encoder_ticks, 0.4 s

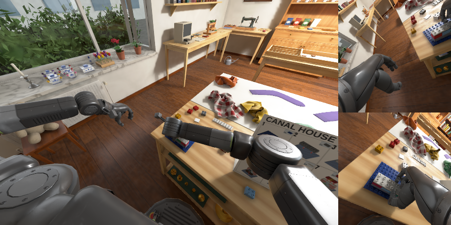R joints 75 -8 -96 83 -140 92 -67, 436 148 46, -3 11 -99, 95 -31 -6, 16, tips 17 25 107, 18 67 107, 6 44 64, -10 42 57, -22 41 52. L joints 65 103 -77 124 70 -40 27, 360 431 132, 0 0 -100, -100 9 0, 42, tips 15 -18 124, 24 -75 125, 7 -75 126, -10 -41 66, -21 -39 60. Torso joints 280. Base. Head 25 42. Camera 92 39 593, 64 31 -70, 42 -91 -2
2905,1958,958,2988,458,3100,1291,16,17,25,107,18,67,107,6,44,64,-10,42,57,-22,41,52,2792,3216,1170,3463,2850,1589,2350,42,15,-18,124,24,-75,125,7,-75,126,-10,-41,66,-21,-39,60,280,0,0,2048,2329,2526

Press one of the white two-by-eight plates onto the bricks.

2902,1957,954,2984,456,3095,1291,13,17,27,105,18,65,107,6,44,64,-11,42,57,-21,41,52,2792,3216,1170,3462,2850,1589,2349,42,15,-18,124,24,-75,125,7,-75,126,-10,-41,66,-21,-39,59,279,0,0,2048,2329,2526
